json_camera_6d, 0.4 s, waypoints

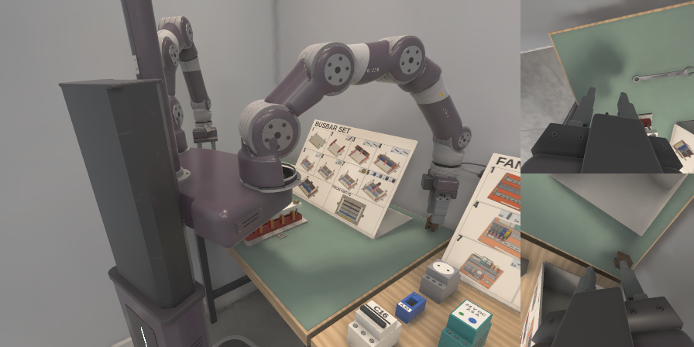R 491 114 790, 5 92 38, 30 -38 88, 45. L -218 -66 1178, 6 92 38, 98 -12 16, 42. Base. Camera 1361, -6 -92 -38
{"right": {"position": [0.491, 0.114, 0.790], "rotation": [-0.954, -0.067, 0.294, 0.297, -0.376, 0.878], "gripper": 0.045}, "left": {"position": [-0.218, -0.066, 1.178], "rotation": [-0.191, -0.362, 0.912, 0.980, -0.124, 0.156], "gripper": 0.042}, "base": [0.000, 0.000, 0.000]}

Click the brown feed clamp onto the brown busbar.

{"right": {"position": [0.514, 0.108, 0.812], "rotation": [-0.699, -0.237, 0.674, 0.713, -0.301, 0.633], "gripper": 0.045}, "left": {"position": [-0.218, -0.066, 1.178], "rotation": [-0.191, -0.361, 0.913, 0.980, -0.124, 0.155], "gripper": 0.042}, "base": [0.000, 0.000, 0.000]}
